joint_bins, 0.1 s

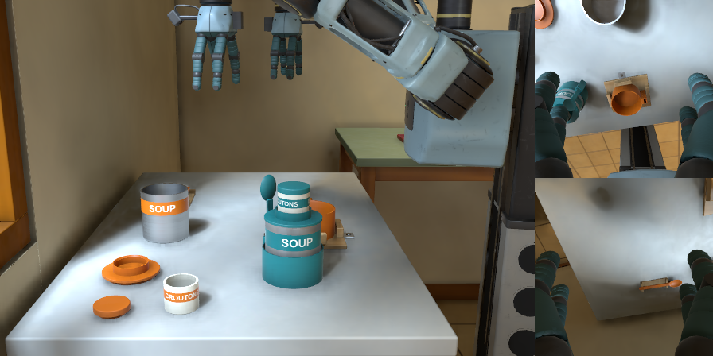R joints -22 135 46 110 134 -88 -44, 397 -211 297, 0 0 -100, 0 100 0, 112, tips 19 -66 131, 19 66 131, -19 66 131, -19 -66 131. L joints 125 25 -102 82 -59 98 -34, 476 91 302, 0 0 -100, 0 -100 0, 112, tips 19 66 131, 19 -66 131, -19 -66 131, -19 66 131. Torso joints 672. Base. Camera 163 1139 396, 20 -95 -25, -98 -20 0

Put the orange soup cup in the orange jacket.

128 128 128 128 128 128 128 255 128 128 128 128 128 128 128 128 128 128 128 128 124 128 126 125 125 126 124 242 128 128 128 128 128 128 128 128 128 128 128 128 128 128 128 128
